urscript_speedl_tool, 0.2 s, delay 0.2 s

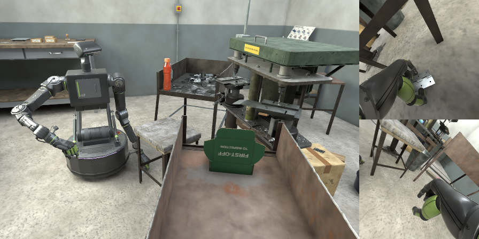R -619 797 1186, 21 98 0, 98 -21 -3, 17, tips 14 24 124, 15 69 125, 6 44 74, -10 40 66, -21 39 60. L -280 1244 1676, -2 100 2, -78 -2 62, 26, tips 17 -19 107, 17 -76 107, 6 -45 64, -10 -42 57, -22 -41 52. Base. Camera 1253, 1 41 91, 100 -2 0

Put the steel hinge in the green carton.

speedl(in_tool([0.000, 0.000, 0.000, 0.00, 0.00, 0.00]), a=5) # right
rq_move(209) # right
set_thumb([0.000, 0.000, 0.000]) # right
set_index([0.000, 0.000, 0.000]) # right
set_middle([0.000, 0.000, 0.000]) # right
set_ring([0.000, 0.000, 0.000]) # right
set_little([0.000, 0.000, 0.000]) # right
speedl(in_tool([0.000, 0.003, -0.024, 0.00, 0.00, 0.00]), a=5) # left
rq_move(226) # left
set_thumb([0.000, 0.000, 0.000]) # left
set_index([0.000, 0.000, 0.000]) # left
set_middle([0.000, 0.000, 0.000]) # left
set_ring([0.000, 0.000, 0.000]) # left
set_little([0.000, 0.000, 0.000]) # left
set_base([0.000, 0.000, 0.00])
